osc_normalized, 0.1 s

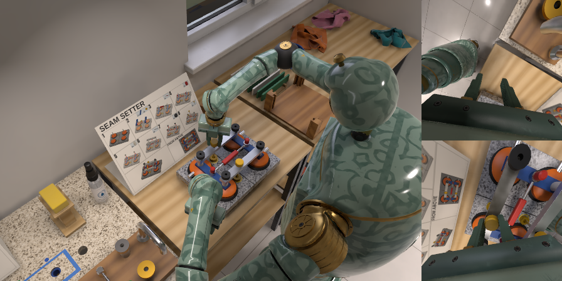R 477 -101 154, 0 0 -100, -95 -33 0, 28. L 345 200 141, 0 0 -100, 100 2 0, 41. Base. Camera 114 613 1123, 30 -57 -77, -87 -49 2

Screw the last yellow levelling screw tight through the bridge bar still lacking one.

[0.000, 0.000, 0.000, 0.000, 0.003, -0.004, 0.30, 0.000, 0.000, 0.000, 0.000, 0.000, 0.000, 0.26, 0.000, 0.000, 0.000]
